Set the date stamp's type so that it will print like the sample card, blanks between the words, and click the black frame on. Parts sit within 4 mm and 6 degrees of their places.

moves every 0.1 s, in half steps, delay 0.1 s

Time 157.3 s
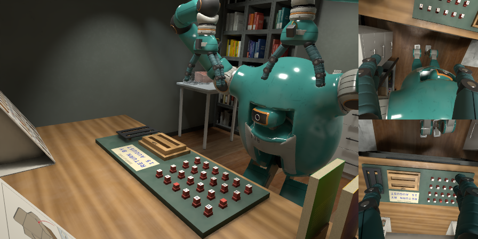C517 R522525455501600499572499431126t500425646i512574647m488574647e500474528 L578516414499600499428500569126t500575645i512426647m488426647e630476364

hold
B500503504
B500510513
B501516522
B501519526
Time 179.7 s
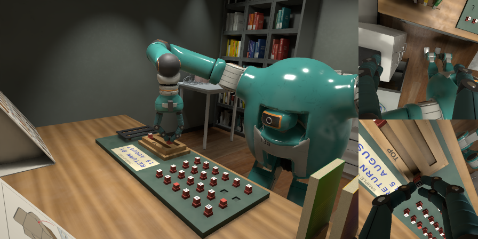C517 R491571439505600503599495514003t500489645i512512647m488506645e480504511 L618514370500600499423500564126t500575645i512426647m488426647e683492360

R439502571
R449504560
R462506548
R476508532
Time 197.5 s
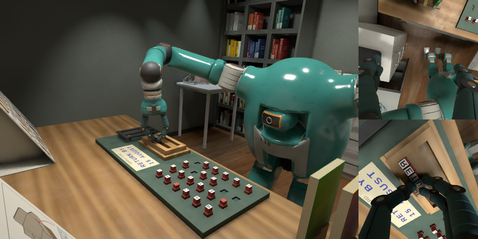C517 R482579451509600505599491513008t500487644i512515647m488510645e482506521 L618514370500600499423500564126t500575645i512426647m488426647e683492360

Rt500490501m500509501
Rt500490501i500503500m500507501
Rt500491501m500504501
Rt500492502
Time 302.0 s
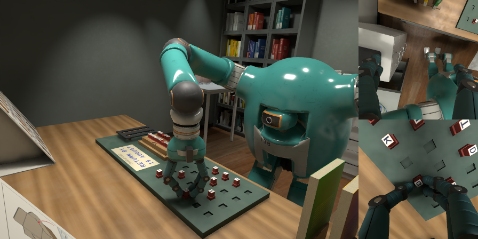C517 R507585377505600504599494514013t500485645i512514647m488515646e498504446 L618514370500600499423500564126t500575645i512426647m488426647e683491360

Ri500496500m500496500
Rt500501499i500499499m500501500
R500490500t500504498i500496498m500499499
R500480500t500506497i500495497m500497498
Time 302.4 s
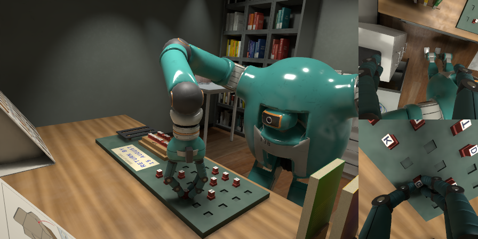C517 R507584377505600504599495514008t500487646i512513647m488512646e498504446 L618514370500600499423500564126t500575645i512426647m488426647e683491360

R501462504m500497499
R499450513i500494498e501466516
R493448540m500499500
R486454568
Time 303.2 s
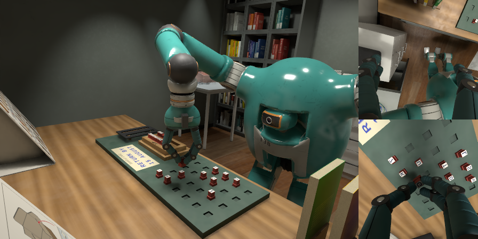C517 R504570399505600503599495514005t500489645i512513646m488509645e488491471 L618514370500600499423500564126t500575645i512426647m488426647e683491360

R482500605
R480500605502498499500e479496602
R480500605
R482500603
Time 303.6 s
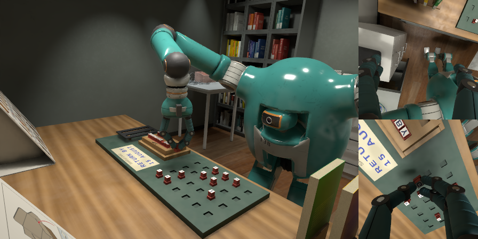C517 R500570423505600503599495515005t500489645i512513646m488509645e484491494 L618514370500600499423500564126t500575645i512426647m488426647e683491360

R482502599
R483504592
R485506577
R490510559
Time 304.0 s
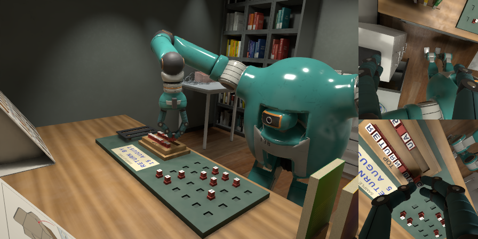C517 R497570444505600503599495515005t500489645i512513646m488509645e483497516 L618514370500600499423500564126t500575645i512426647m488426647e683491360

R493516535
R497516518
R498510507
hold
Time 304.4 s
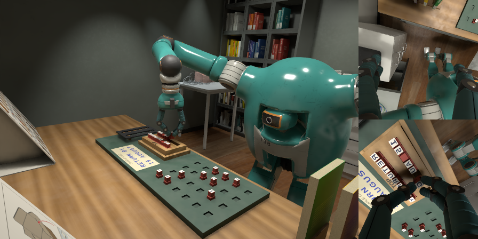C517 R495573451505600504599495515005t500489645i512513646m488509645e484499521 L618514370500600499423500563126t500575645i512426647m488426647e683491360

hold
hold
R497504503499504498500
R494506508499506496500
R496508507499506496500
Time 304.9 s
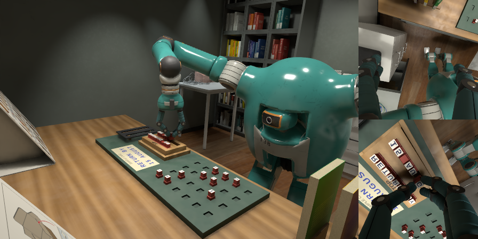C517 R495574451506600504599494513005t500489645i512513646m488509645e484500522 L618514370500600499423500564126t500575645i512426647m488426647e683491360

R499508502
R499508498
R499510498
R501512502
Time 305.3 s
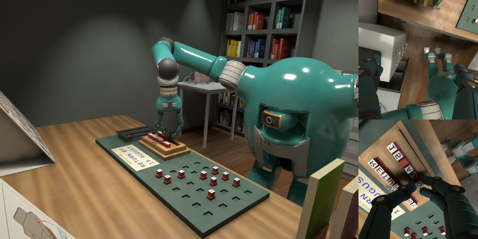C517 R495576452507600503599493511005t500489645i512513646m488509645e484501522 L618514370500600499423500564126t500575645i512426647m488426647e683491360

R499512504t500503499i500493497
R499508502
R500506500
R500504500
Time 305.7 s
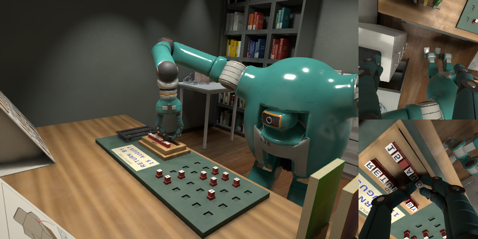C517 R494578452507600503599493511005t500489645i512512646m488509645e484501523 L618514370500600499423500564126t500575645i512426647m488426647e683491360

R500502500
hold
hold
Rt500502499i500497499
Rt500500499i500499500
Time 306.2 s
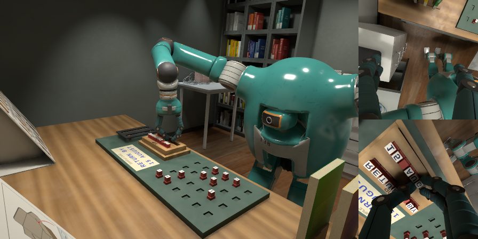C517 R494578452507600503599493511005t500488645i512512646m488509645e484501523 L618514370500600499423500564126t500575645i512426647m488426647e683491360

Rt500498500i500502500m500502500
Rt500497500i500503500m500503500
Rt500496500i500504500m500505500
Rt500493500i500506500m500507501
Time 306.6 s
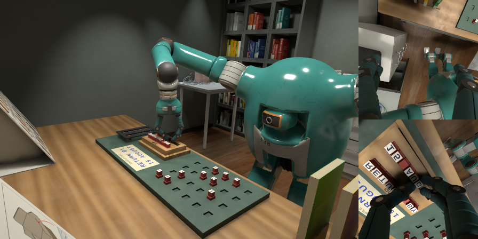C517 R494578452507600503599493511010t500486645i512514646m488511645e484501523 L618514370500600499423500564126t500575645i512426647m488426647e683491360

Rm500507501
Rt500495501
Rt500497501m500503501
Rt500497501m500502501
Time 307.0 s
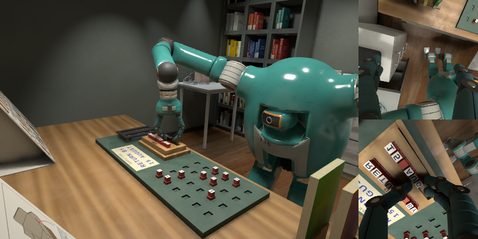C517 R495578452507600503599493511022t500480645i512520646m488518646e484501523 L618514370500600499423500564126t500575645i512426647m488426647e683491360

R500492500
R501476502
R504466491t500499500
R509468473t500501500e499478473
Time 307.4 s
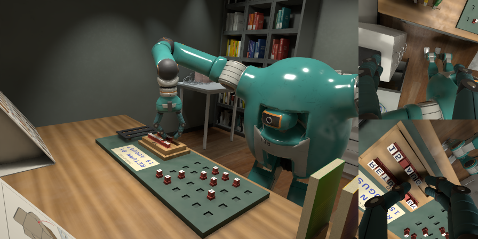C517 R495574452507600503599493511024t500478646i512520646m488519647e484500523 L618514370500600499423500564126t500575645i512426647m488426647e683491360

R512478447e496468443
R516486425500498500500
R520494409
R520498403501500502500
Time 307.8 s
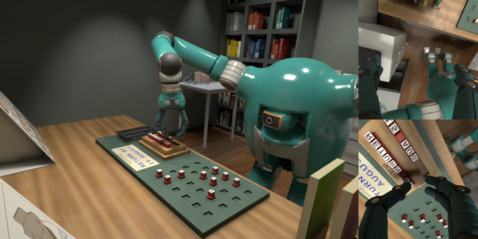C517 R498570436507600503599493512023t500479646i512520646m488519647e483493506 L618514370500600499423500564126t500575645i512426647m488426647e683492360

R522500402501498502500
R522500402
R520504403e520490401
R521510405499500502500
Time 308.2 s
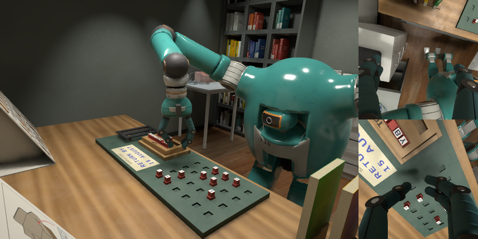C517 R502571415506600504599493513023t500479646i512520646m488519647e485490483 L618514370500600499423500564126t500575645i512426647m488426647e683491360

R518520418499498502500
R512532440
R507536465
R502532485
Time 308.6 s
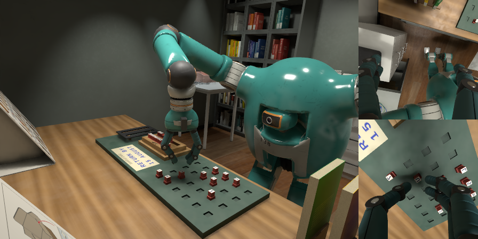C517 R505577401505600504599494514023t500479646i512520646m488519647e489494468 L618514370500600499423500564126t500575645i512426647m488426647e683491360

R501520498
R501510502
hold
hold
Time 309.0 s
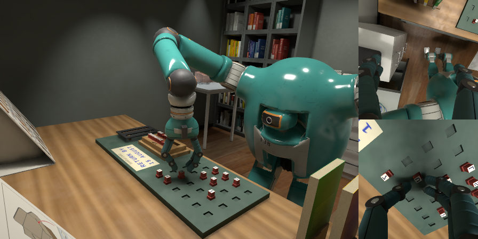C517 R505580400505600504599494514023t500479646i512520646m488519647e488495467 L618514370500600499423500564126t500575645i512426647m488426647e683491360

hold
R500512500t500505500i500496500m500495500
R499524498
R500524500t500505500i500496500m500495500
R500514500t500505500i500496500m500495500
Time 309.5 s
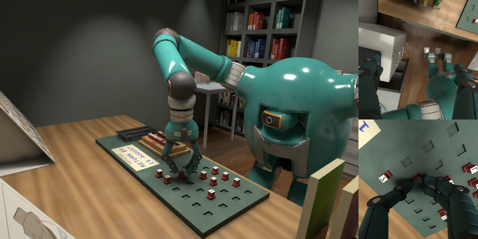C517 R505583400505600503599494514016t500483646i512517646m488516647e488497466 L618514370500600499423500564126t500575645i512426647m488426647e683491360

R500508500t500505500i500496500m500495500
Rt500505500i500496500m500495500
R500500500t500503500i500495500m500497500
R500498500t500502499i500498499m500498499
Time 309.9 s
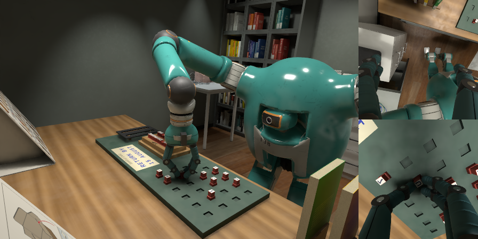C517 R505585400505600503599494514007t500488646i512514647m488510647e488497466 L618514370500600499423500564126t500575645i512426647m488426647e683491360

R500490500t500505497i500496498m500497498
R500480500t500506497m500497498
R499464504t500506498i500494498m500497499
R499452511
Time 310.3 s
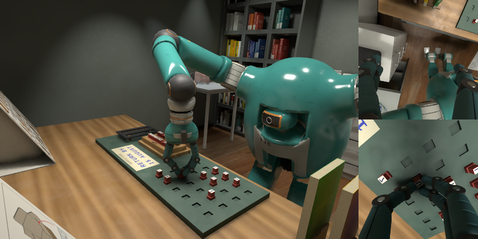C517 R505581400505600503599494514004t500490645i512514646m488508645e488495467 L618514370500600499423500564126t500575645i512426647m488426647e683491360

R493448535
R489454563m500499500e490470565
R486470583i500493498
R485484594502498499500
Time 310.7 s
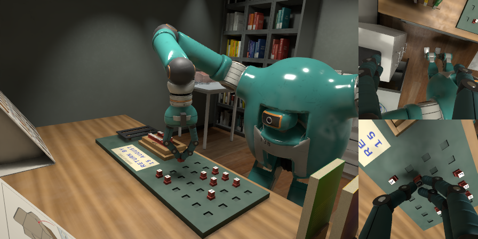C517 R504571410505600503599495514002t500490645i512514647m488506645e486490481 L618514370500600499423500564126t500575645i512426647m488426647e683491360

R483496601
R482500599
R483500594
R486502589
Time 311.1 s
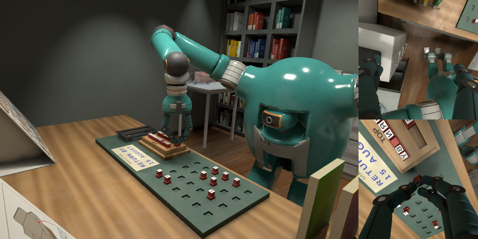C517 R500570432505600503599494515002t500490645i512514647m488506645e483492503 L618514370500600499423500564126t500575645i512426647m488426647e683491360

R488508574
R491512555
R493516533
R496516516
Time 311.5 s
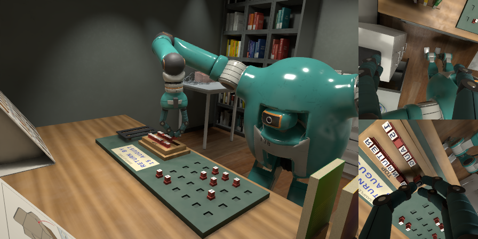C517 R498572447505600504599494515002t500490645i512514647m488506645e483497517 L618514370500600499423500564126t500575645i512426647m488426647e683491360

R500510506
hold
R500500500i500492497m500499500
hold
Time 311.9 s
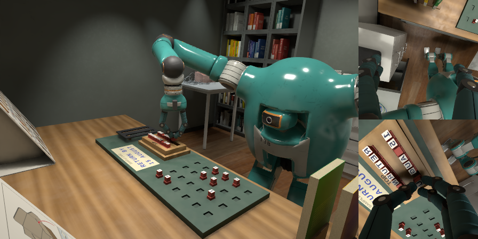C517 R498573448505600504599494515002t500490645i512514647m488506645e483498517 L618514370500600499423500564126t500575645i512426647m488426647e683491360

R498500501
R495504504501502498500
R493508506501506496500
R495508504501504496500
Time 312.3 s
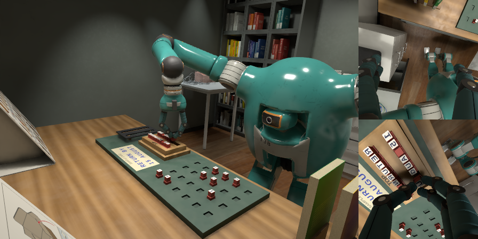C517 R497574449506600505599493513002t500490645i512513647m488505645e483498518 L618514370500600499423500564126t500575645i512426647m488426647e683491360

R498508501
R500510500
R500510500
R499510502
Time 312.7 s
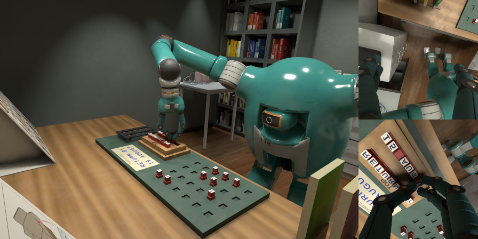C517 R497576449508600505599492512002t500490645i512513647m488505645e483499518 L618514370500600499423500564126t500575645i512426647m488426647e683491360

R499510502
R498510501
R500508500
R500504500
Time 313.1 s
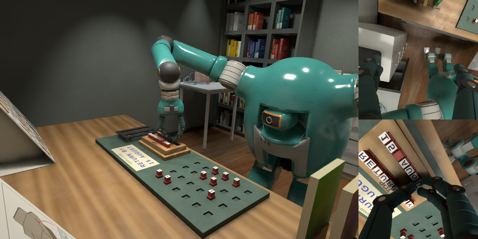C517 R497578449508600505599492512002t500490645i512513647m488505645e483499518 L618514370500600499423500564126t500575645i512426647m488426647e683491360

hold
hold
Rt500502499i500496499
Rt500499500i500499500
Rt500498500i500502500m500502500
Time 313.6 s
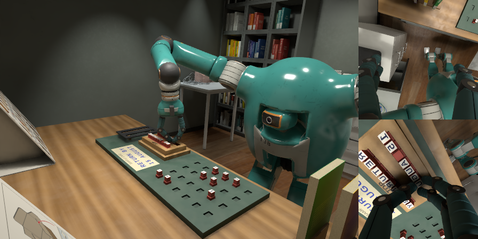C517 R497578449508600505599492512002t500490645i512514647m488505645e483499518 L618514370500600499423500564126t500575645i512426647m488426647e683491360

Rt500497500i500503500m500503500
Rt500496500i500504500m500505500
Rt500491500i500508500m500511501
Rt500490500i500505499m500511501
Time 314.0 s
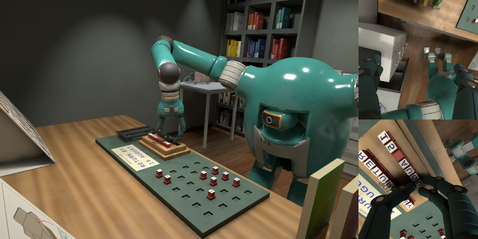C517 R497578449508600505599492512011t500486645i512518647m488510645e483499518 L618514370500600499423500564126t500575645i512426647m488426647e683491360

Rt500490501i500502500m500509502
Rt500492501m500506501
Rt500494501i500499500
R501492502
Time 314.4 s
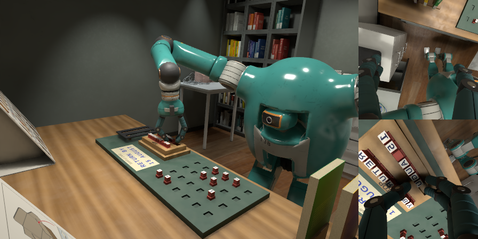C517 R497578449508600505599492512025t500477645i512521647m488519647e483499518 L618514370500600499423500564126t500575645i512426647m488426647e683491360

R501476502
R509466493t500502500e504486501
R521468477t500504500e502478479
R536478459e500470450
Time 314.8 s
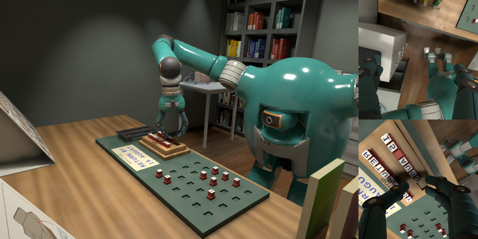C517 R499572447508600504599492512026t500476645i512520647m488520647e483497517 L618514370500600499423500564126t500575645i512426647m488426647e683491360

R548488443500500500500
R557494432t500501500
R562496426499500502500
R563498424
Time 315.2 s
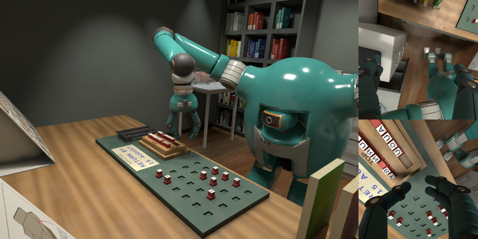C517 R510570433507600504599493512024t500479645i512520647m488520647e484490498 L618514370500600499423500564126t500575645i512426647m488426647e683491360

R565500423e523474400
R563502424498498501500
R564500426
R564504426
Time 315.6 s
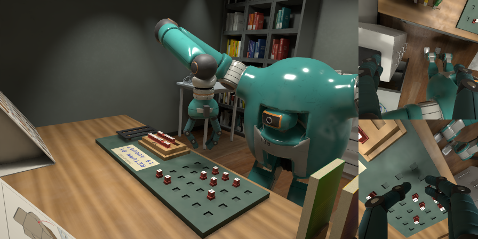C517 R525570416506600504599493513024t500479645i512520647m488520647e490486476 L618514370500600499423500564126t500575645i512426647m488426647e683491360

R561510429501500502500
R553520437
R539530454498498501500e531508441
R523534471
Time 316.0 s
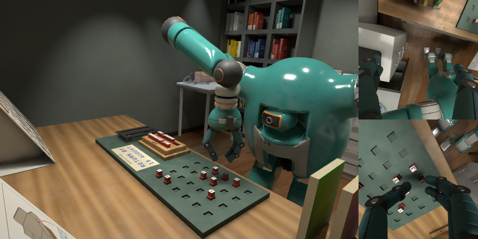C517 R536575402505600505599494514024t500479645i512520647m488520647e497487458 L618514370500600499423500564126t500575645i512426647m488426647e683491360

R509530489498500501500
R501522498
hold
hold
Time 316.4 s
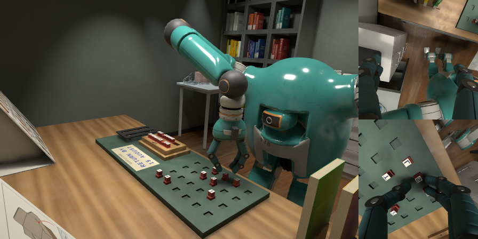C517 R537579400505600504599495514024t500479645i512520647m488520647e498489455 L618514370500600499423500564126t500575645i512426647m488426647e683491360

hold
R500514500t500505500i500495500m500495500
R502528499
R502526499t500505500i500495500m500495500
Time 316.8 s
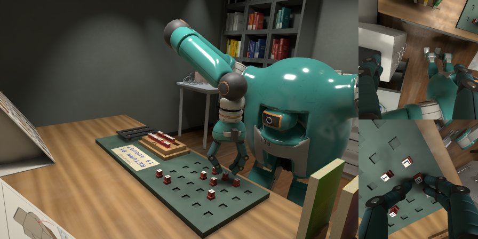C517 R537582400505600504599495514018t500482645i512517647m488517647e498490454 L618514370500600499423500564126t500575645i512426647m488426647e683491360

R500516500t500505500i500495500m500495500
Rt500505500i500495500m500495500
Rt500505500i500495500m500495500
R500500500t500503499i500497499m500498499
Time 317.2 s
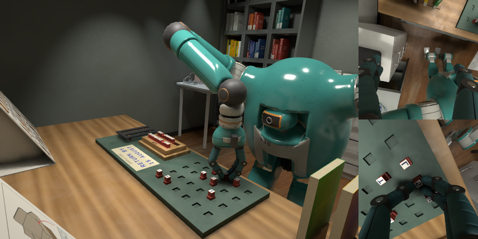C517 R537584400505600504599495514008t500487646i512513647m488512647e498491453 L618514370500600499423500564126t500575645i512426647m488426647e683491360

R500498500t500505498i500495498m500497499
R500492500t500505497m500497498
R500482500t500506498i500494498m500496499
R499466502
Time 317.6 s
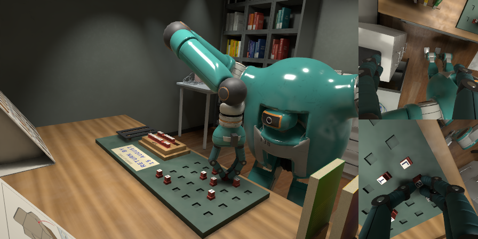C517 R537583400505600504599495514004t500489645i512512647m488508645e498490454 L618514370500600499423500564126t500575645i512426647m488426647e683491360

R494452508i500493498
R477448527
R459454547i500492497
R445468563
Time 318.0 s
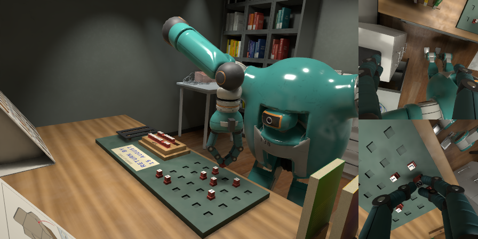C517 R533572406505600503599495514003t500489645i512513647m488506645e495486464 L618514370500600499423500564126t500575645i512426647m488426647e683491360

R439484571e461494590
R436494574e466500591
R436498574e469508594
R437500576502498499500e472518598
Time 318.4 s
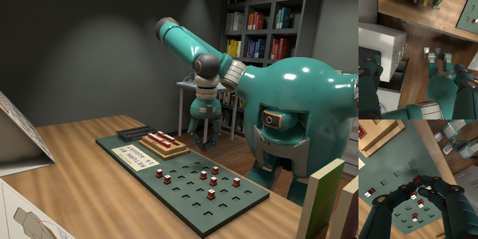C517 R519570422505600503599495514003t500489645i512512647m488506645e487486485 L618514370500600499423500564126t500575645i512426647m488426647e683491360

R437502576e478522598
R439502571
R444502566
R453506555
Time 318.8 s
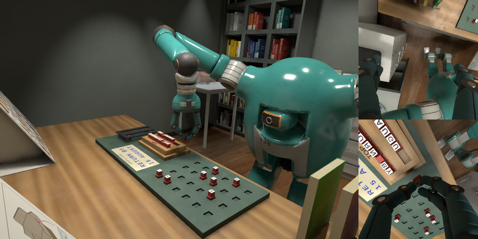C517 R506570438505600503599494515003t500489645i512512647m488506645e484492506 L618514370500600499423500564126t500575645i512426647m488426647e683491360

R465512543
R476516526e496524528
R489516512
R495510504
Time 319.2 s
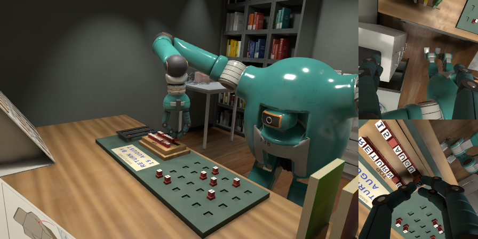C517 R500573445505600504599494515003t500489645i512512647m488506645e483497514 L618514370500600499423500564126t500575645i512426647m488426647e683491360

hold
hold
hold
R497504505499504498500
R496506507499506496500
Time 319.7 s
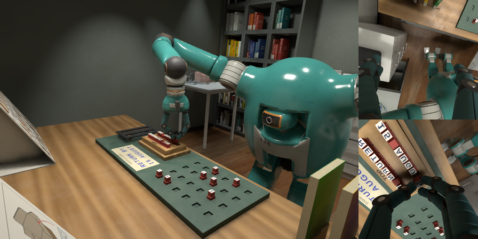C517 R500574445505600504599495514003t500489645i512512647m488506645e483497515 L618514370500600499423500564126t500575645i512426647m488426647e683491360

R497508505
R499508502500502500500
R500510500
R500510500
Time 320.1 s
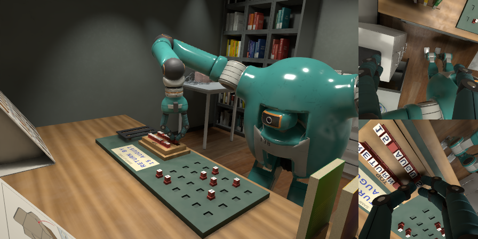C517 R499575446506600503599493512003t500489645i512512647m488506645e483498515 L618514370500600499423500564126t500575645i512426647m488426647e683491360

R498510501
R497510503
R499510502
R500508500
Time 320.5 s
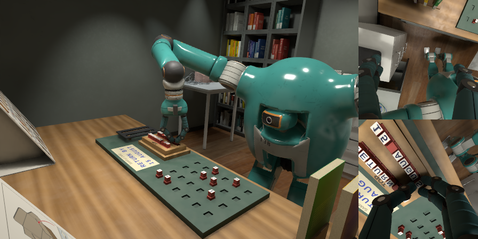C517 R499578447506600503599493512003t500489645i512512647m488506645e482499515 L618514370500600499423500564126t500575645i512426647m488426647e683491360

hold
hold
hold
Rt500502499i500496498
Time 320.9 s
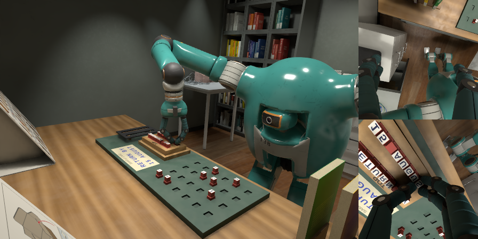C517 R499578447506600503599493512003t500489645i512512647m488506645e482499515 L618514370500600499423500564126t500575645i512426647m488426647e683491360

Rt500501500i500499500
Rt500498500i500502500m500502500
Rt500497500i500503500m500503500
Rt500496500i500504500m500505500
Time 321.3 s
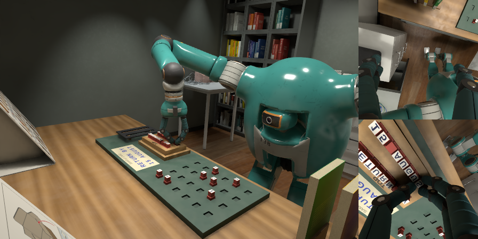C517 R499578447506600503599493512006t500487645i512514647m488508645e482499515 L618514370500600499423500564126t500575645i512426647m488426647e683491360

Rt500492500i500507500m500510501
Ri500505499m500510501
Rt500494500m500508501
Rt500495501i500501500
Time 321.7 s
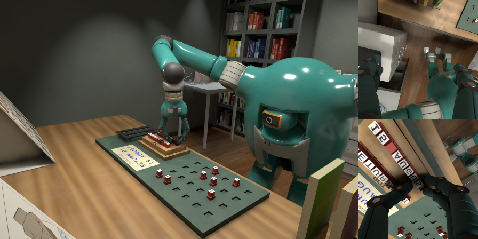C517 R499578447506600503599493512021t500480645i512520646m488517646e482499515 L618514370500600499423500564126t500575645i512426647m488426647e683491360

hold
R501492502
R503476503m500501500
R508466491t500501500
